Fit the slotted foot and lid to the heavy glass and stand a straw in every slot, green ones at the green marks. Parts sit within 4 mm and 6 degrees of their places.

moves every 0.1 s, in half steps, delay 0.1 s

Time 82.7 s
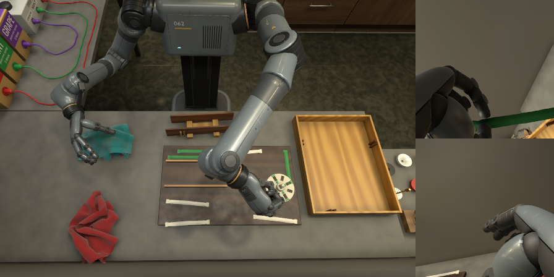C566 R415689330580547463476468408096t517487622i529606623m506607625r482607621e402718447 L548671283584550521477499597000t517467608i525443609m506456566r487458558e551625368

L508492500501500493500
hold
hold
hold
L508502500500498500500
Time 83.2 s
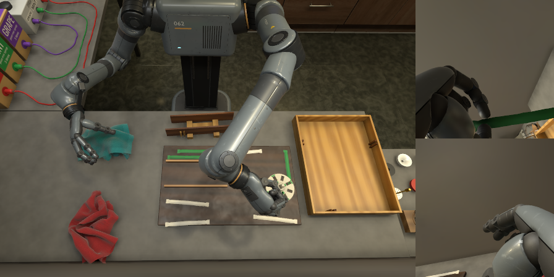C566 R415689330580547463476468408096t517487622i529606623m506607625r482607621e402718447 L550669283586546521477500597000t517467608i525443609m506456566r487458558e551624368

L517502500501494501500
L531504499503490503500
L540506497503486503500
L548506496503484503500
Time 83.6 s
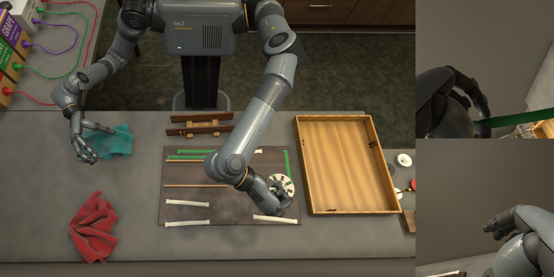C566 R415689330580546463476468408096t517487622i529606623m506607625r482607621e402718447 L554670283585546526472498596000t517467608i525443609m506456566r487458558e551625368

L547506498503484503500
L547506498503484503500
L542508496503486503500
L534508497501490501500
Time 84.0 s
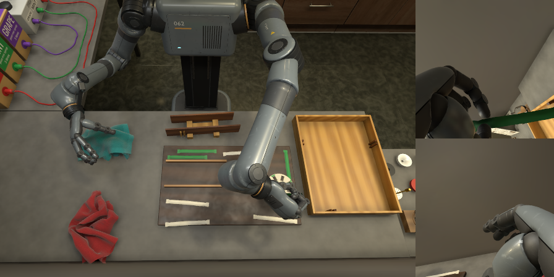C566 R415689330580547463476468408096t517487622i529606623m506607625r482607621e402718447 L564672283580547537460495592000t517467608i525443609m506456566r487458558e552629367

L523508497501494501500
L514508497
L508508497
L507510498499500499500
